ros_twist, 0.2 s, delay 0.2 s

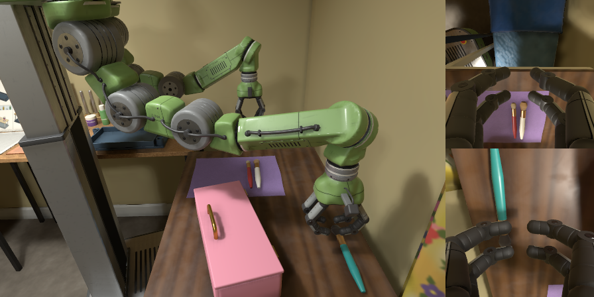R 535 -541 55, 0 0 -100, -95 32 0, 17, tips 18 -17 130, 18 17 130, -18 16 130, -18 -16 131. L 545 1 120, 1 0 -100, 95 -32 1, 25, tips 18 21 147, 18 -20 147, -18 -20 147, -18 20 147. Base. Camera 210 -916 512, 20 86 -47, 96 -26 -7

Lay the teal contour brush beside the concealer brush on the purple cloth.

right_twist: {linear: {x: 0.011, y: -0.056, z: 0.004}, angular: {x: 0.00, y: 0.02, z: 0.00}}
right_gripper: {position: 0.017}
right_thumb: {thumb_x: 0.000, thumb_y: 0.000, thumb_z: 0.000}
right_index: {index_x: 0.000, index_y: 0.000, index_z: 0.000}
right_middle: {middle_x: 0.000, middle_y: 0.000, middle_z: 0.000}
right_ring: {ring_x: 0.000, ring_y: 0.000, ring_z: 0.000}
left_twist: {linear: {x: 0.000, y: 0.000, z: 0.000}, angular: {x: 0.00, y: 0.00, z: 0.00}}
left_gripper: {position: 0.025}
left_thumb: {thumb_x: 0.000, thumb_y: 0.000, thumb_z: 0.000}
left_index: {index_x: 0.000, index_y: 0.000, index_z: 0.000}
left_middle: {middle_x: 0.000, middle_y: 0.000, middle_z: 0.000}
left_ring: {ring_x: 0.000, ring_y: 0.000, ring_z: 0.000}
cmd_vel: {linear: {x: 0.000, y: 0.000}, angular: {z: 0.00}}
